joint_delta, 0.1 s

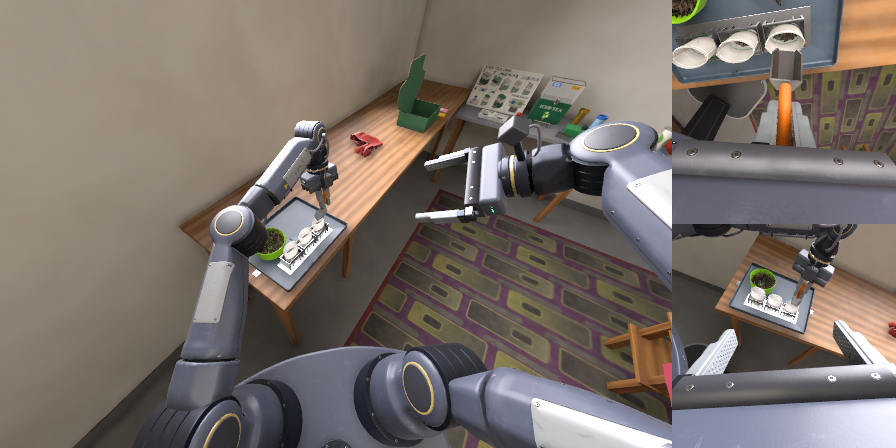R joints 0 -24 -13 106 26 70 84, 348 -229 434, 53 61 -59, 84 -43 33, 110. L joints -15 81 75 26 102 -108 73, 586 -54 202, -16 -12 -98, 54 -84 1, 13. Torso joints 486. Base. Camera 49 10 719, 64 -12 -76, -17 -98 2

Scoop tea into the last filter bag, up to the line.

L510494496539494511522487 B500500500
